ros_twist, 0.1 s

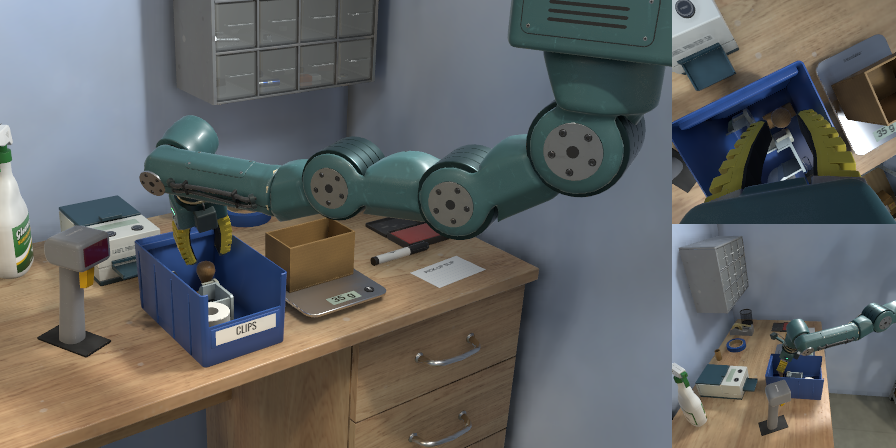R 611 -152 102, 15 -35 -92, -63 -75 19, 37. Base. Camera -156 915 714, 41 -82 -39, -89 -45 3

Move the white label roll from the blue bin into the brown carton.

twist: {linear: {x: -0.046, y: 0.070, z: 0.045}, angular: {x: 0.27, y: 0.04, z: -0.56}}
gripper: {position: 0.037}
cmd_vel: {linear: {x: 0.000, y: 0.000}, angular: {z: 0.00}}
